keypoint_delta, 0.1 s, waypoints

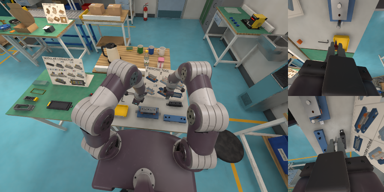R 194 718 451, 0 100 0, 10 0 99, 13. L -69 718 400, -24 96 16, -31 8 -95, 13. Base. Camera 913, 0 84 54, 100 0 0

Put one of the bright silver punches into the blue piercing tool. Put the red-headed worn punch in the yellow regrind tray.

R431500474500500512498500488 L446513492458476543456478517 B501500500
